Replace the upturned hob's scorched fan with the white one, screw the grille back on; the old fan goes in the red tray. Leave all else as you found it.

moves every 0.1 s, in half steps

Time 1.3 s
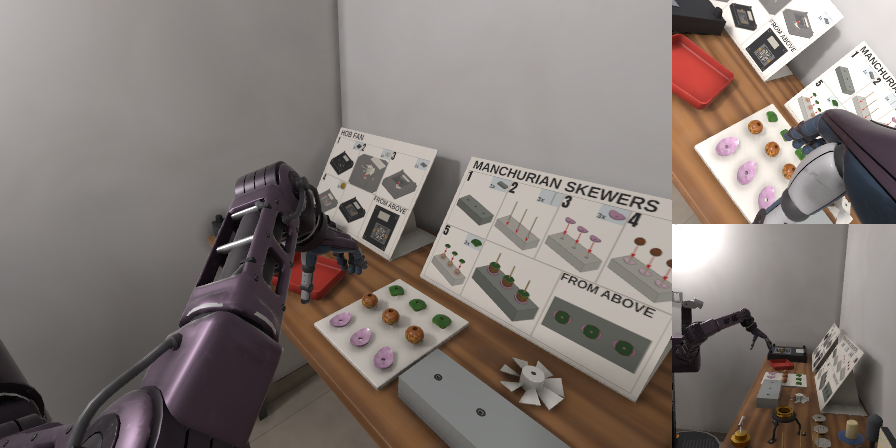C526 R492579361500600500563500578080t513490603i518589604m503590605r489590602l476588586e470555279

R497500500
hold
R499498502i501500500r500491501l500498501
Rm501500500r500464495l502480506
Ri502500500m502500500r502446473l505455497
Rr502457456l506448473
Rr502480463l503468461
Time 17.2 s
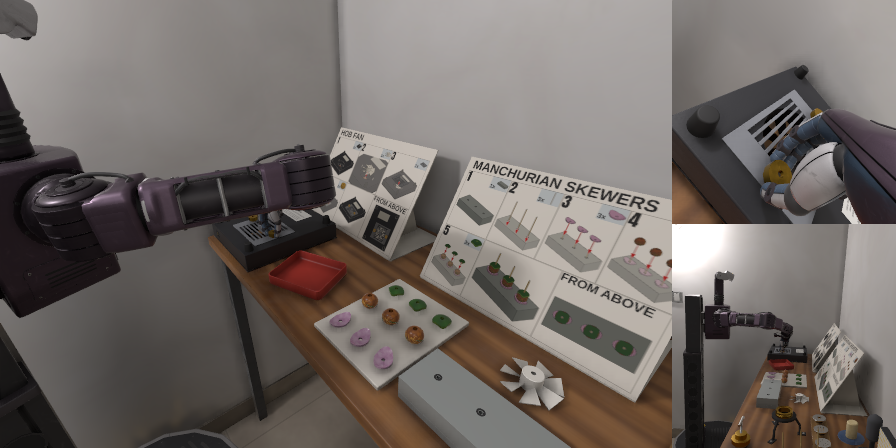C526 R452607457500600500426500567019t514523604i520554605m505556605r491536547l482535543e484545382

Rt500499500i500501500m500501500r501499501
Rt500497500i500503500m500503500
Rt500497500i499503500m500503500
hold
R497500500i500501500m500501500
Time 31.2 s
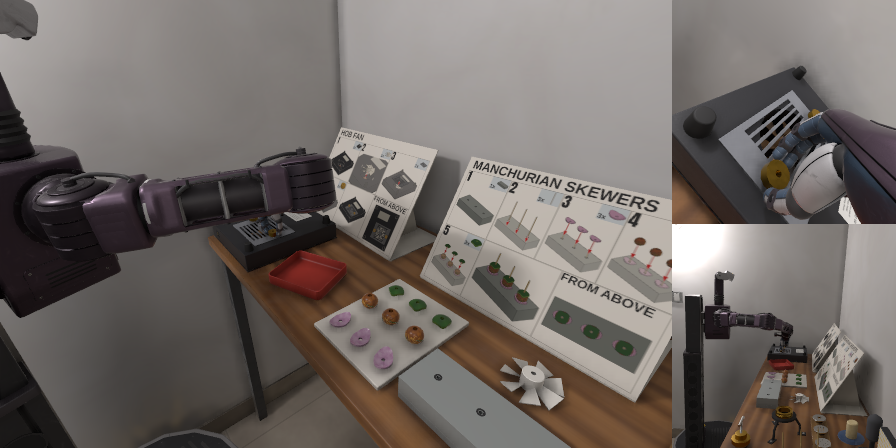C526 R452606458500600500426500567026t510520604i520559605m505559605r492534555l482533550e485546381

Rt503501500
R494498498
R481500492t503501500e500486497
R471500488t502500500e500484497
R480498502e499498504
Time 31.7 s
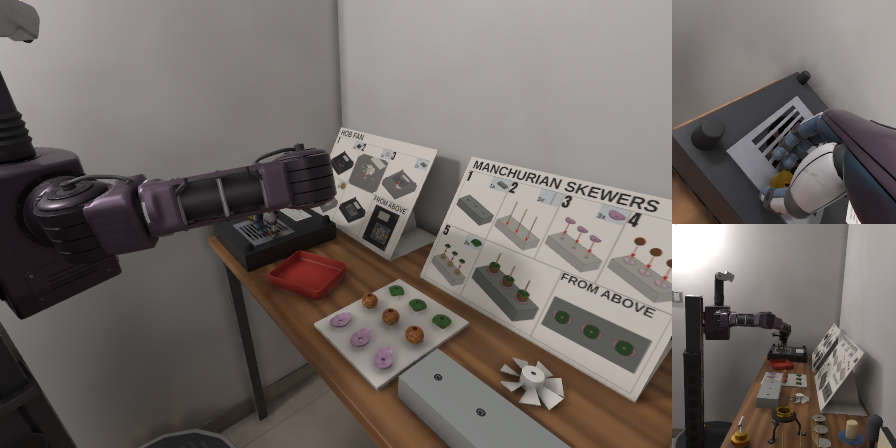C526 R449606456500600500426500567027t513520604i520559605m505559605r492534555l482533550e484544381

R498498514e498504509
R510500522
R513500524
R509498529t495504500
R511498528t493507499
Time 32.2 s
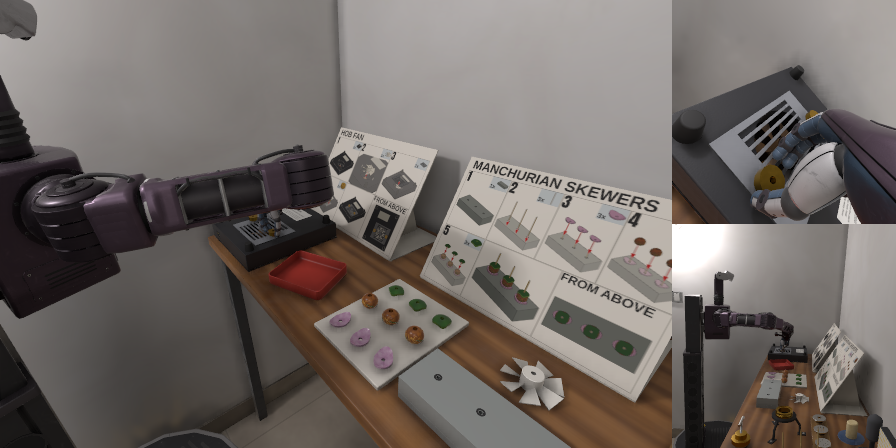C526 R451606461500600500426500567034t517512605i520559605m505559605r492534555l482533550e483545385

R523498509t492510499
R534500484t494511498
R519500472t499504499
R492498472t502498500
R477498475
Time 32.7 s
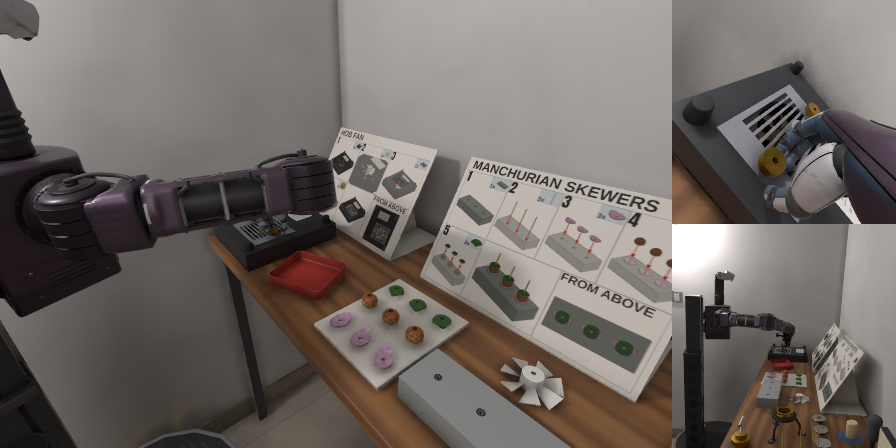C526 R455606458500600500426500567028t511521604i520564606m505560605r492534555l482533550e485547381

R476498472t502497501i500494499e504486483
R480500468i500494500
R482500469i500495499
R475500495i500499500m500493499
R470500527i500501500m500492498
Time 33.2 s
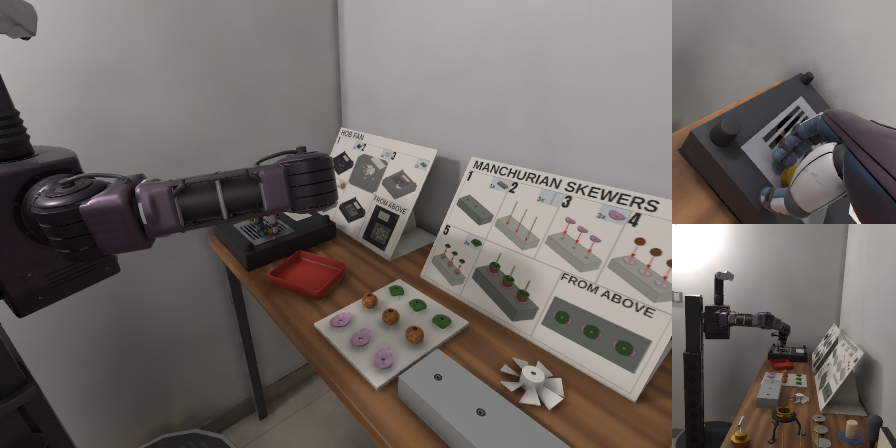C526 R449606454500600500426500567027t513519605i520558605m505560605r492534555l482533550e485544378

R481500534m500496499
R502500525m500501500
R514500517
R514498520
R511498528t495502499
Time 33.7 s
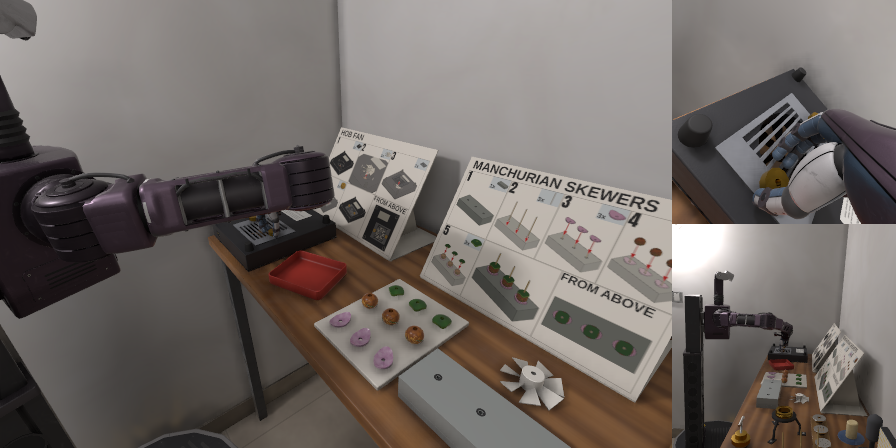C526 R451606460500600500426500567032t517514605i520559605m505560605r492534555l482533550e484546384

R511500528t494505499
R525500508t494508499
R536498483t496509499e508500475
R519496472t500503499
R491498474t502500500
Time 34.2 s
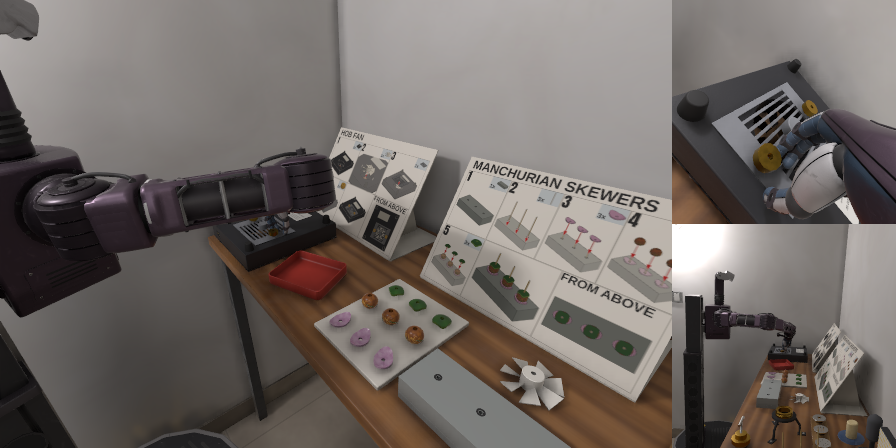C526 R456605459500600500426500567028t510521604i520564606m505560605r492534555l482533550e484546382

R475500474t502498500
R475500471i500494499
R480500468i500493499
R483500470m500496499
R474500496i500499500m500493498
